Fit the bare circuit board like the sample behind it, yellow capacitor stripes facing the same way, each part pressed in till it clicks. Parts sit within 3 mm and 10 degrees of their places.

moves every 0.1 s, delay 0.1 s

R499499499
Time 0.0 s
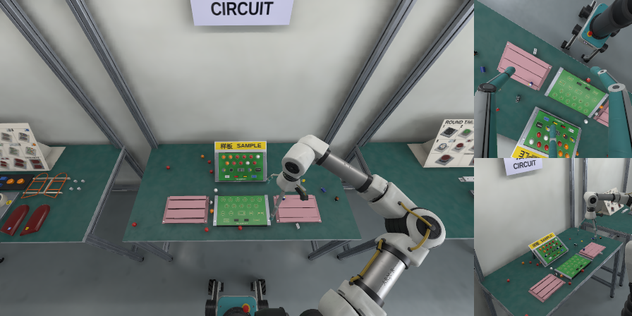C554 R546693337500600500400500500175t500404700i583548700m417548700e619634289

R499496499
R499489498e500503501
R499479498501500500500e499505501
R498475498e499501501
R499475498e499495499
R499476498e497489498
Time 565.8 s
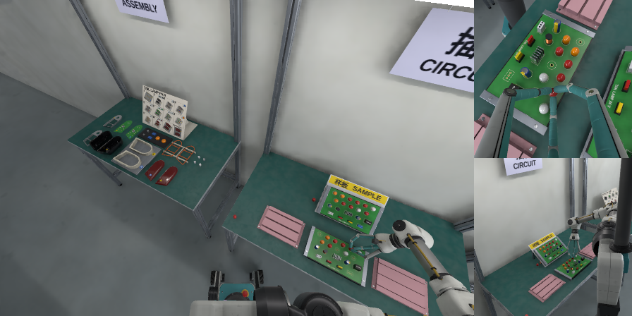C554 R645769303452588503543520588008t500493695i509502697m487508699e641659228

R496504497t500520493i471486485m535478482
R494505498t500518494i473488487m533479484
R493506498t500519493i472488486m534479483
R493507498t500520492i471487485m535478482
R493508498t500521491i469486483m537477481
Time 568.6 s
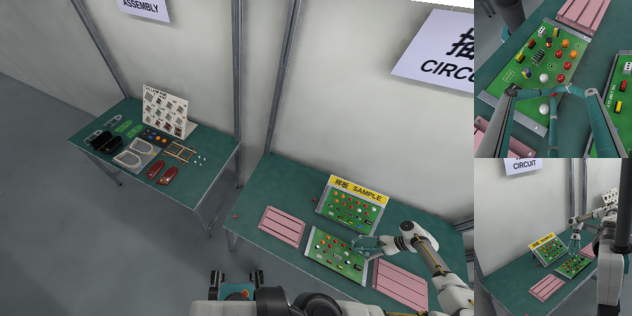C554 R647769302446584506541520589008t500494695i509501697m487509698e643659231

hold
hold
hold
R494497498t500520491i469485482m538476479
Rt500506498i484494493m523485490
R494495498t500491503i502504500m504496498
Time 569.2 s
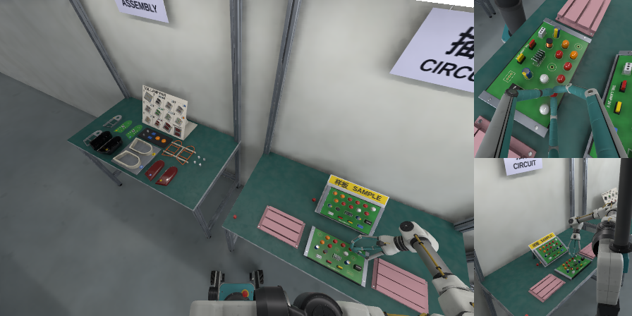C554 R645768302446584506541520589007t500495695i508502697m486510699e641659229

R494491498t500485504i509508502m497500500
R494487498t500484505i511509503m497500500e500503502
R496486497499500499500t500498503i502501503e500502498
R496490498499500493500t500503501i497499501m501498500e498503489
R495494499498500485500t500506499i496497500m501499499
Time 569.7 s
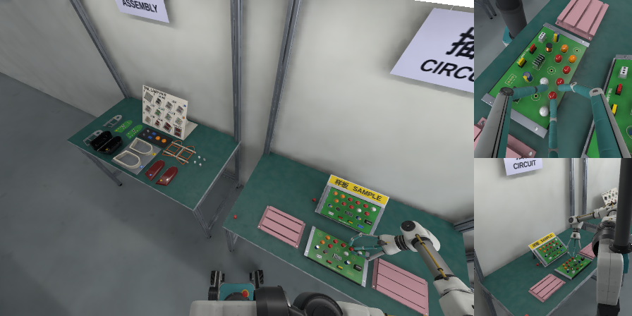C554 R645765302446584506541520589028t500481700i516509700m480512700e641659227

R495496500498500479500t500507500i495497500
R495497501497500476500t500506500i495497500
R495498501498500476500t500505500
R495498502498500476500t500506499i495497499
R495499501498500476500t500506500i495497500
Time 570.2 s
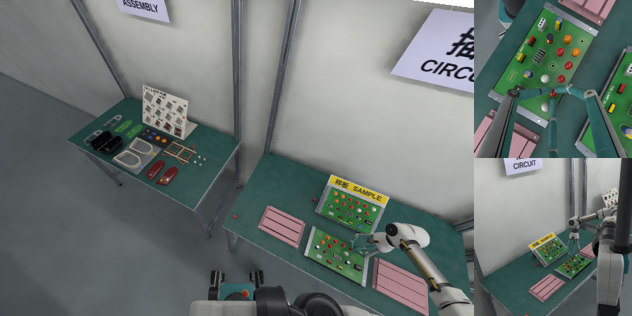C554 R646764302472596502546511588014t500491700i508504700m481511699e640658219

R494499502498500478500t500505500
R495502501499500485500t500504499i494497498m506497499
R497505501t500505498i493495497m507496499
R499507500t500502499i497497499m503498500
R500508500m502498501
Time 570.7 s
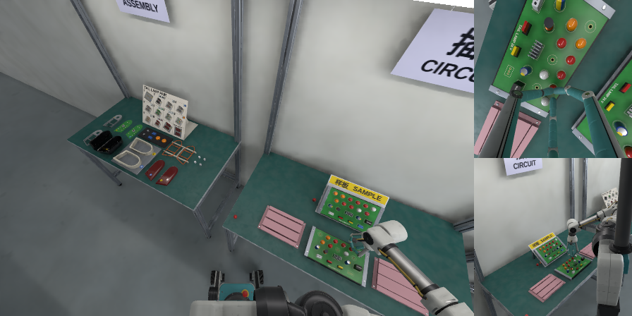C554 R646765302500600500547501588005t500496700i504504700m485509699e641655218

R499508499m502499501
R499510498t500502500
R499511499500500500500m504498500
R499513499m504498500
Rm504497500e501505504
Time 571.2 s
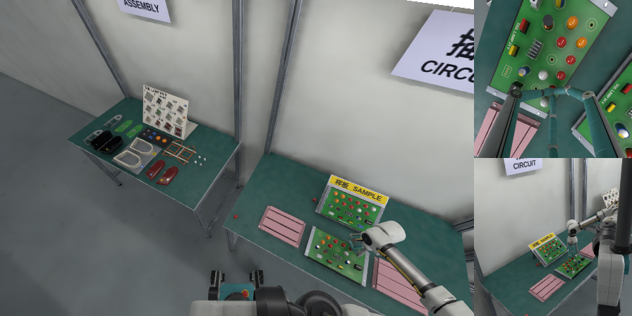C554 R648767303500600500547499588003t500496699i505504700m489507699e642655220

Rm504497500
Rm504497500
Rt500498501m505497500
Rt500505498i491493496m510495496
R499512499
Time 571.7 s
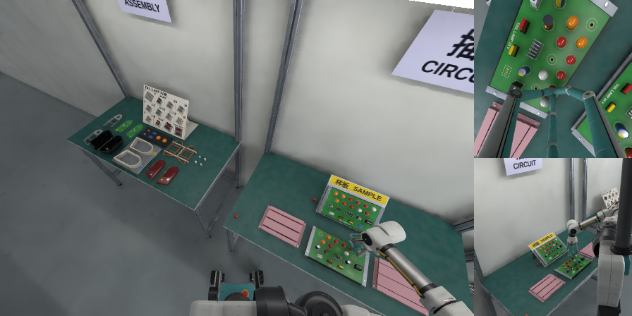C554 R649767304501600501547499588000t500496699i505504700m492504700e643656220

R499507498t500502499i496497497m506498496
R499501498t500494501i504501500m499502499
R499500498t500488502i510504501m494504500
Rt500486502i511505501m492505501
R498499499i510505502
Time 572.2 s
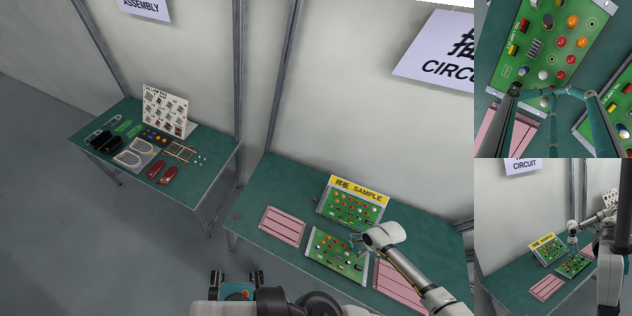C554 R647767302500600500547500588006t500490699i507504698m491505699e642656218

Rt500498500i503502500m497501500
hold
hold
hold
R499491499
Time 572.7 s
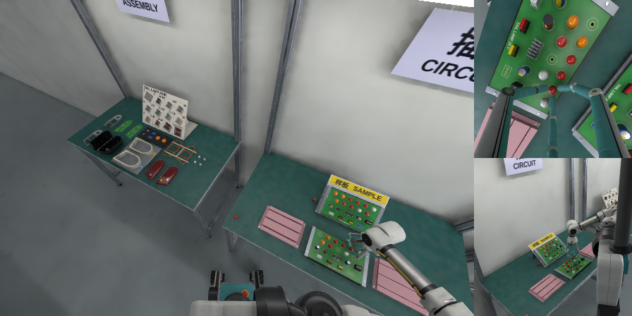C554 R646767302500600500547500588022t500482700i515509699m485508699e641656218

R499484499
R499478500
R498475500t500498500i501501500m499501500
R498467500500498499500
R497457501499496499500e498500492
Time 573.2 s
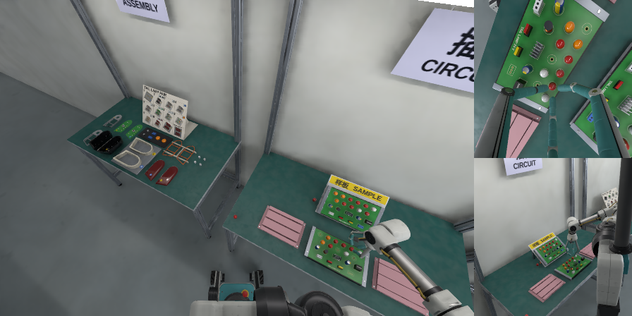C554 R646759302500600500547500588024t500481700i516509699m484509699e640655216

R495447506499494498500e499501497
R492441513499492497500e501503504
R488441522499491497500e504502516
R484444531499490497500e507502528
R480452540499490497500
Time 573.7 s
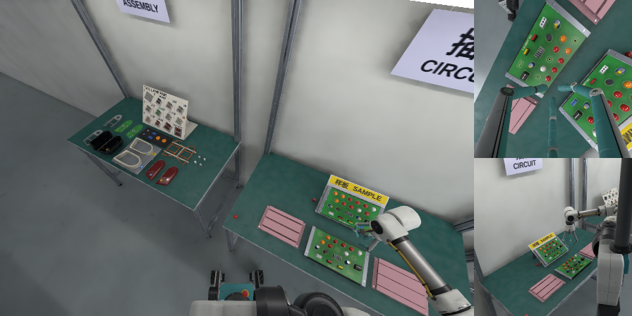C554 R644737308504600500537499593025t500480700i516510699m484509699e640656215

R476460547498490497500
R474470552498491497500
R471479556498491497500
R471490558499491496500
R470498559499490496500
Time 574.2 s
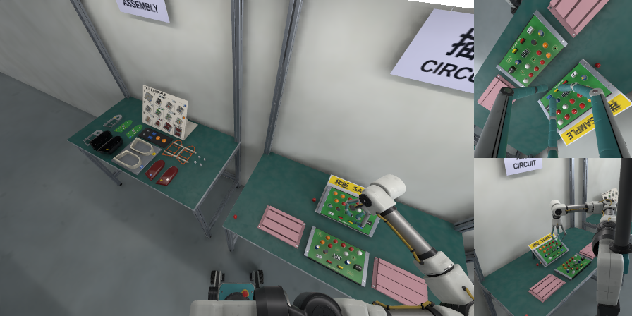C554 R634722330508600498523500597025t500480700i516510699m484509699e643655238

R471508558499490497500
R471515556499490497500
R473525553499491497500
R475532550499491496500e484506554
R478541544499491497500
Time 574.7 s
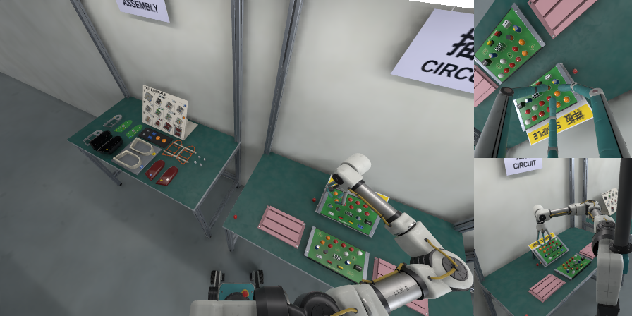C554 R622729355513599497509502600025t500480700i516510699m484509699e640656266

R481546539499490497500
R484552530499490497500
R488555523499491497500
R492552514500492497500
R495545508500493497500
